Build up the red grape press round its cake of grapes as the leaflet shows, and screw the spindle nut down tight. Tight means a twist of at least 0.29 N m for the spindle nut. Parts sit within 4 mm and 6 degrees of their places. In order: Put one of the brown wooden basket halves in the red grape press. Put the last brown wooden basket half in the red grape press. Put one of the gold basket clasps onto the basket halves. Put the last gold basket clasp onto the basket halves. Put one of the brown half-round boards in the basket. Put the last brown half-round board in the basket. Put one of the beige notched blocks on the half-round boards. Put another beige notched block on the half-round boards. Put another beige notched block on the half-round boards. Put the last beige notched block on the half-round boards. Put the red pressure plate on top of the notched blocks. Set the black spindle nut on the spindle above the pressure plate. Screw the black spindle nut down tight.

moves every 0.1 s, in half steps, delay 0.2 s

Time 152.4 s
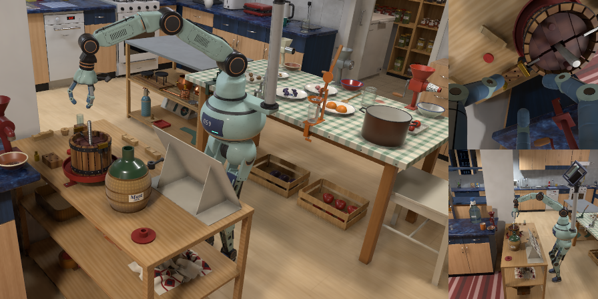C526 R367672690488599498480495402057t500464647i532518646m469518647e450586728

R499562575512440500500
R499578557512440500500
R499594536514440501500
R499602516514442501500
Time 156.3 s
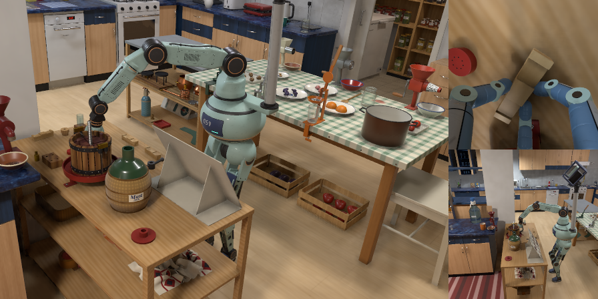C526 R364743715482598507590519462028t500475646i517513644m485513644e434622731

R500396498504510503500
R502392500504512503500
R502390500504512503500
R500388498504512503500
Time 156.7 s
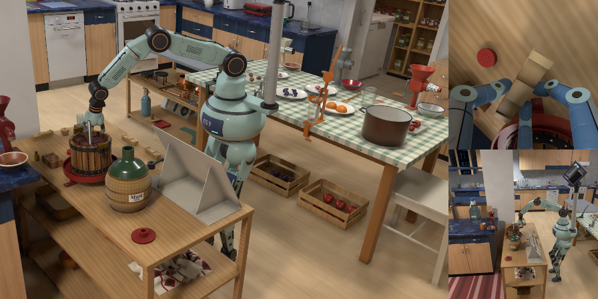C526 R364723715480597510588522457028t500475646i517513644m485513644e438607731

R499390496504512503500
R500398490504512503500
R502422468504512503500
R503448442504512503500
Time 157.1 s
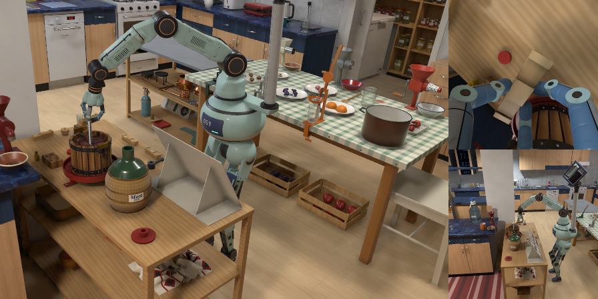C526 R365699715478597514583526450028t500475646i516513644m485513644e445591732

R505476415504512503500
R506492395503512505500
R508500387503512505500
R509502394501510504500
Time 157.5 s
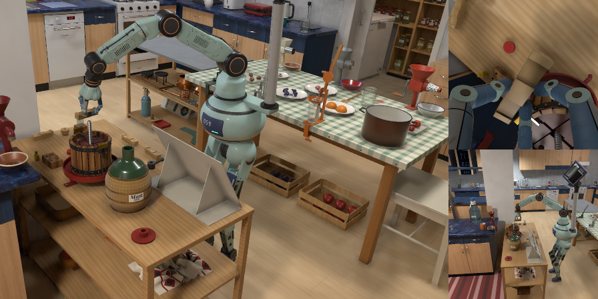C526 R366689700477596518577529443028t500475646i516513644m485513644e449589726

R516514407501508504500
R525524425502506502500
R524526452
R520520473
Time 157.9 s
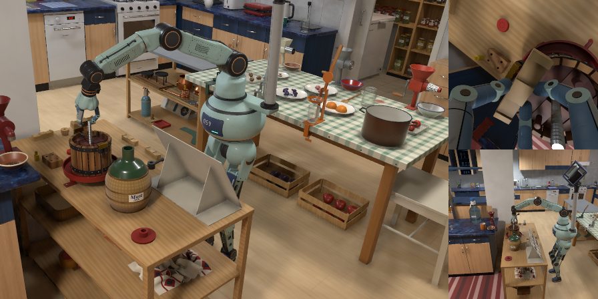C526 R370692677476595522571532438028t500475646i516513644m485513644e450602712

R510512490
hold
R502500500
hold
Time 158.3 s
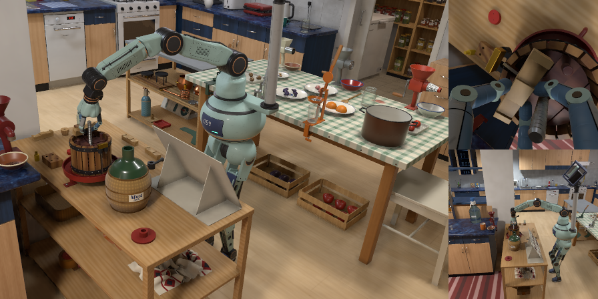C526 R373695673476595522571533438028t500475646i516513644m485513644e451604709

hold
hold
R500504498500502500500
R503508495
R503510495500504500500
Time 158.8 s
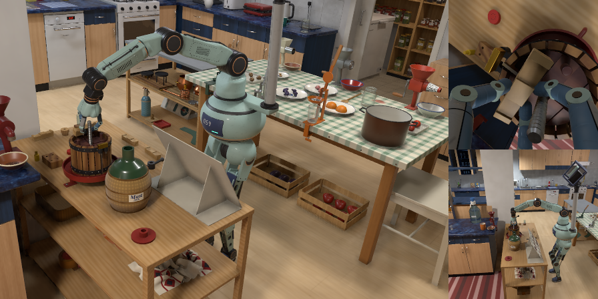C526 R373695673476595522571532438028t500475646i516513644m485513644e452604709

R503508495
R503508495500504500500
R502510498
R500512500
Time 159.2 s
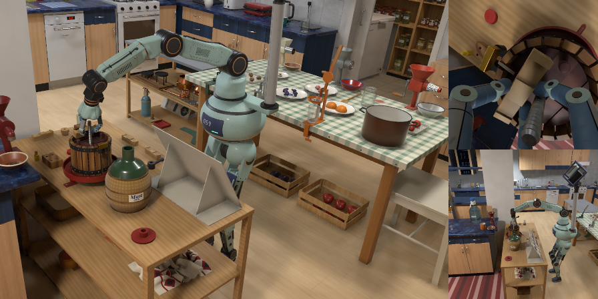C526 R374697672477595522569532436028t500475646i516513644m485513644e451606708

R500510500
R500510500
R500512500
R500512500
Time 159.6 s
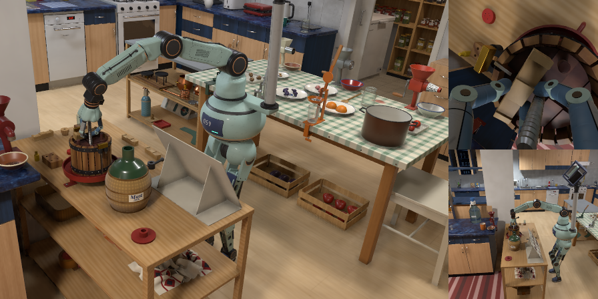C526 R374699672477595523569532435028t500475646i516513644m485513644e451607708

R500512500
R500510500
R500510500
R500510500
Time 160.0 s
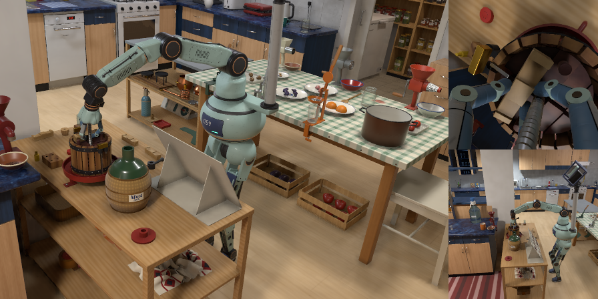C526 R374702672477595523569532435028t500475646i516513644m485513644e451609708

R502506500
R502502498496500497500
R500500500490500490500
R495500503485500485500
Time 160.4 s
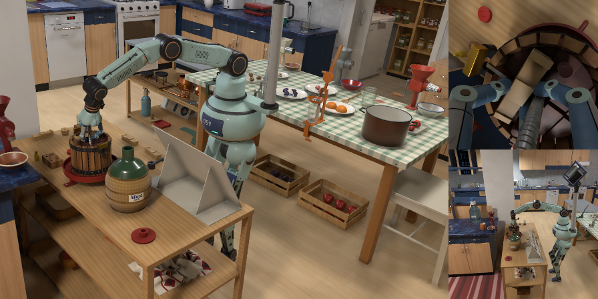C526 R374704672477595522569532435028t500475646i516513644m485513644e451610707

R495502505487500485500
R495504505490500490500
R498508502493500495500
R500500500500500500500
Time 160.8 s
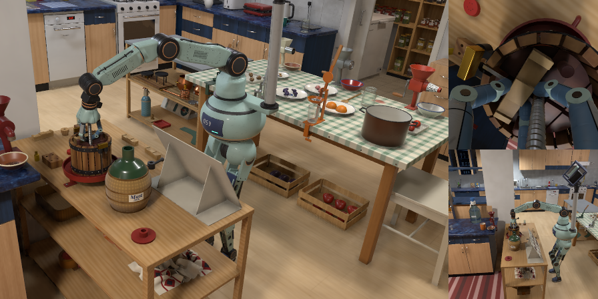C526 R373704672487598512571518432028t500475646i516513644m485513644e447611711

R500500500502500500500
R500500500
hold
hold
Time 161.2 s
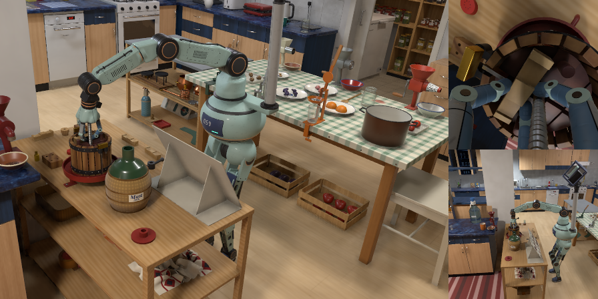C526 R373704672488598512572517432028t500475646i516513644m485513644e447611711

hold
Rt500509497
R500500502498500498500t500508498i499496499m501495499
Rt500503499i503498501m497498501
Rt500497500i508501502m492501502
Rt500496500i509501502m491502502
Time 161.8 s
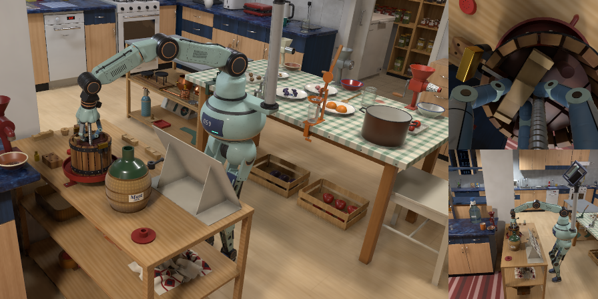C526 R373704672488599511572516432028t500475646i516513644m485513644e447611712

Rt500496500i509501502m490501502
Rt500496500i506501501m492501501
Rt500495501i504500501m497500500
R500502500i501500500
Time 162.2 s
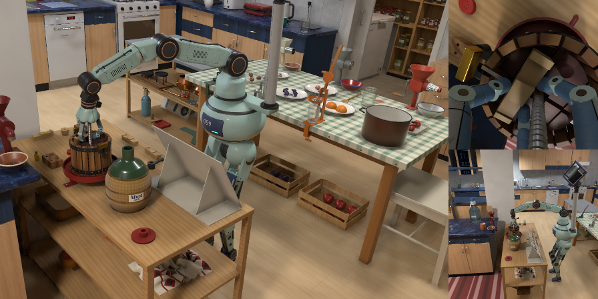C526 R374704672489599511572516432040t500474646i525515646m476515647e447611712

Rt500495502
Rt500495502i499500500
R498500500t500495502m501500500
R498498500t500494502i499500500
R498496502
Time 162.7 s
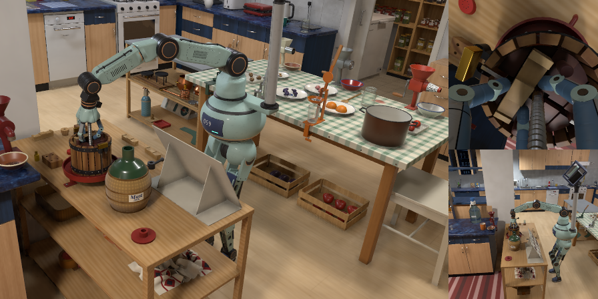C526 R374704672488599511572516432043t500472646i526515647m474515646e447611712

R498494502i499500500
R498488502
R500484500t500499500
R500480500t500503499
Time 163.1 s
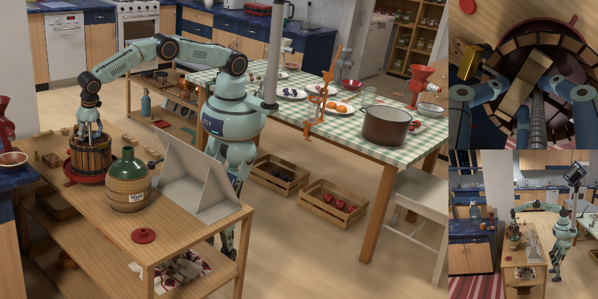C526 R374703672489599512572516432044t500469647i526515647m475515646e447611712

R500478500
R500484500
R500494500t500501500
Rt500501500
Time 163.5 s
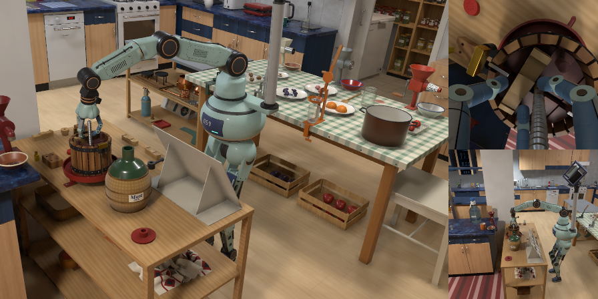C526 R373698672488599511572516432043t500470647i525515647m475515646e448608712

hold
Rt500499500i501500500m499500500
R500490500t500493500i506503500m494503500
R500474500500504500500
R500450500498512500500i505503500m495503500
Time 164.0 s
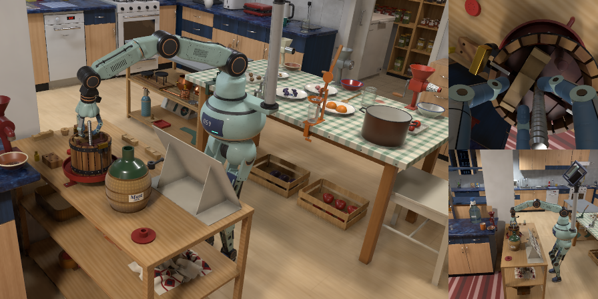C526 R373698672489599511572516432044t500470647i526515647m474515646e448608712

R502424500498522500500
R507416505498534500500
R514420513496542497500
R526446525496544497500
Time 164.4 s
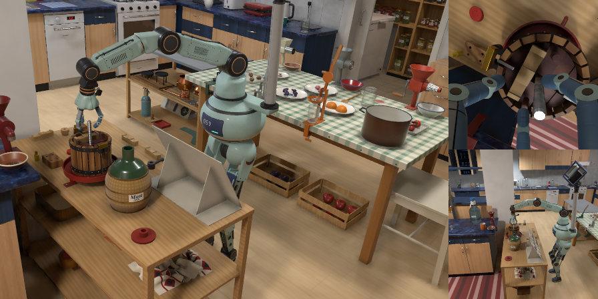C526 R374685672490599512563515424057t500464647i531518647m469518647e450601714

R537480538498544498500
R550514547500544498500
R559544554500542498500
R562560559500540498500
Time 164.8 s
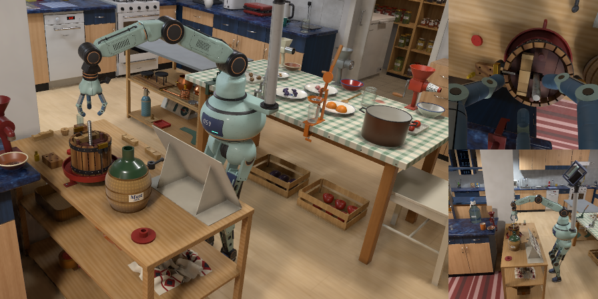C526 R380676679495599512534513407057t500464647i532518647m468518647e454589718

R562566559500540498500
R562566557500538498500
R562566557500538498500
R562566557500538498500
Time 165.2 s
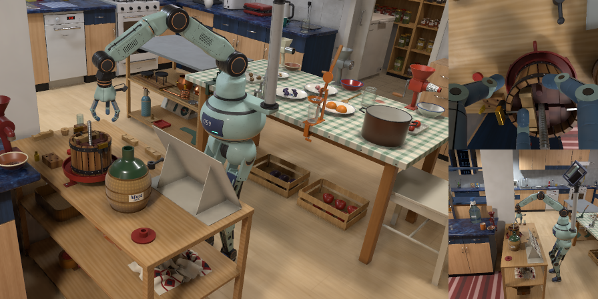C526 R392688690499599513507513401057t500464647i532518647m468518647e456582722

R562568559502538498500
R560568559502538498500
R562568559502538498500
R562568557502538498500
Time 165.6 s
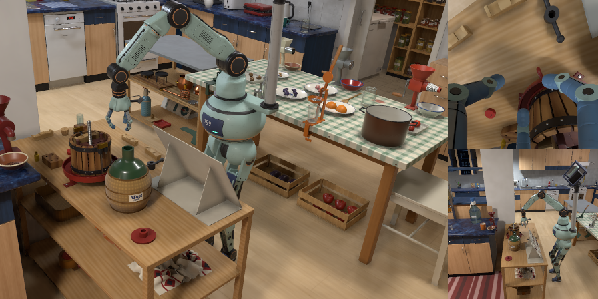C526 R406703703504599513478514403057t500464647i532518647m468518647e457579725

R562568559502538498500
R560566557502536498500
R562568559504538499500
R557566554504534499500
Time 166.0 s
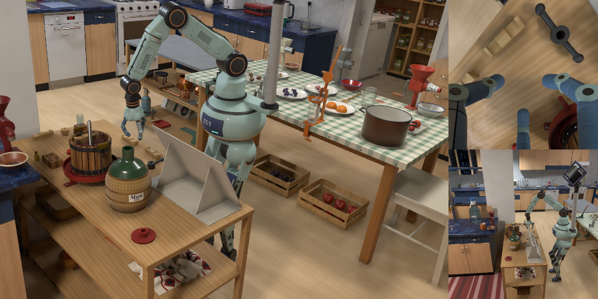C526 R421720718509599513448516416057t500464647i532518647m468518647e453582728

R546562544502528498500
R533554529500520498500
R516540513500510500500
R505524505
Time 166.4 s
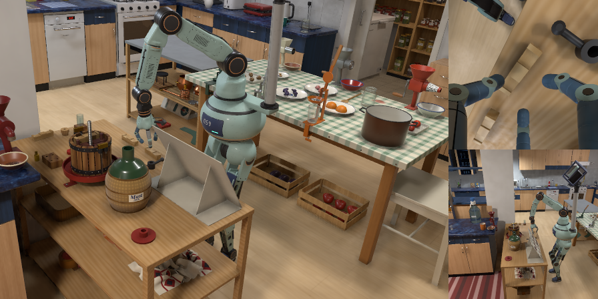C526 R432733728513598513431518430057t500464647i532518647m468518647e448588729

hold
hold
R498500500
hold
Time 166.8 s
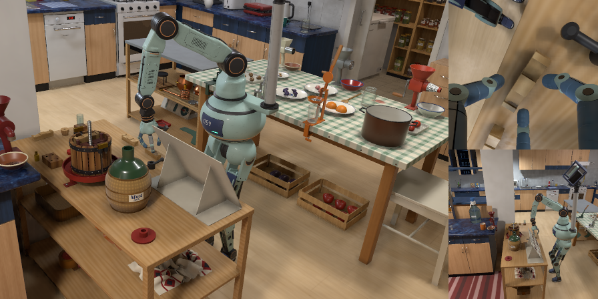C526 R434738730514598513428518433057t500464647i532518647m468518647e445592729

R498504500
R495514497502502498500
R489526496t500508500i493496500m506496500
R493534496500502500500t500512500i489494500m510494500
R498530500t500513500i489494500m510494500
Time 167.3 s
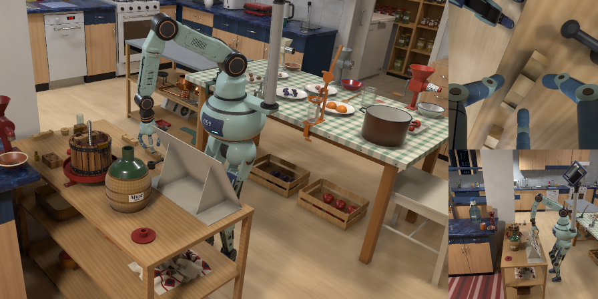C526 R433740730514598513428519434057t500464647i532518647m468518647e445594729

R500518500t500506500i495497500m509495500
R500504500500500500500t500498500i495497500m505497500
Rt500504499i498497499m501498499
R502502502t500508497i494495497m505496497
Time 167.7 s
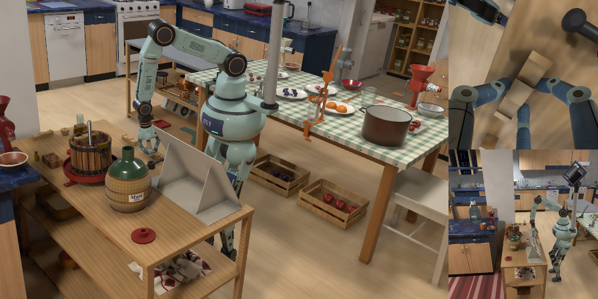C526 R432745729514598513427519434036t500474648i522514647m478513647e442599728

Rt500512496i491493495m508494496
R502500502t500513495i490493494m509493495
Rt500512496i491493496
hold
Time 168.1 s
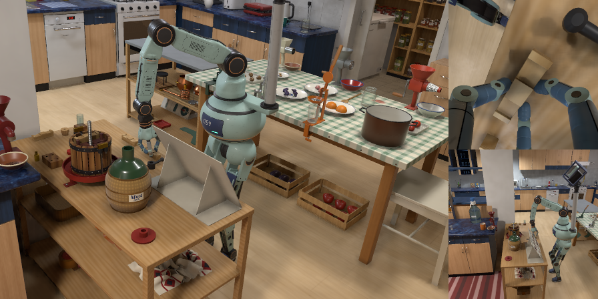C526 R432746730514598513427520434030t500474647i517512645m482513646e442600728

Ri495493497m505494497
hold
hold
R498484498500502500500
R493466493500506500500
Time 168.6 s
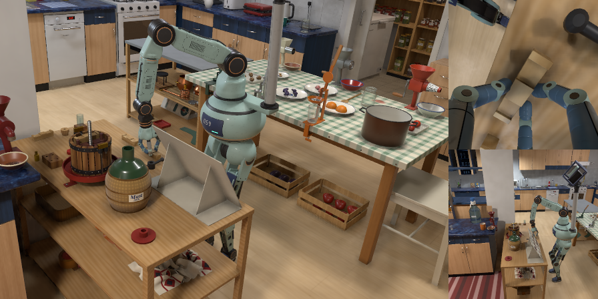C526 R433746730514598513427520434026t500475647i514513645m485513644e442599728

R486446479500516500500
R476428465498528498500
R469418453498534498500
R465414448498538498500
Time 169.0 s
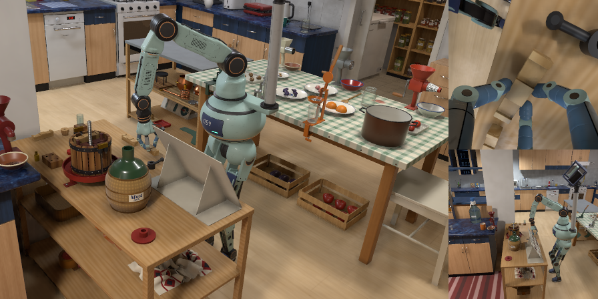C526 R430736726516598512421519441026t500475647i514513644m485513644e445594728

R463410448496540497500
R463412448496540497500
R464414446498540498500
R462416444499542496500
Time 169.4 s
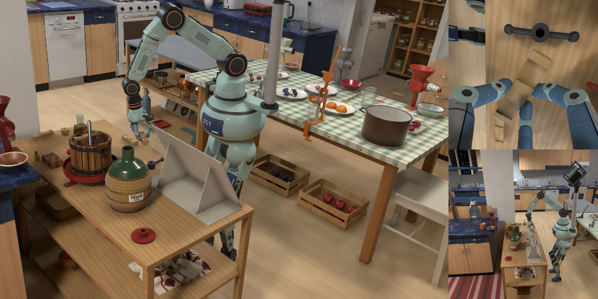C526 R422715713520598504407520470026t500475647i513513644m485513644e453580730

R459422439497542495500
R454428434497542495500
R453438430499544496500
R450444423499546496500
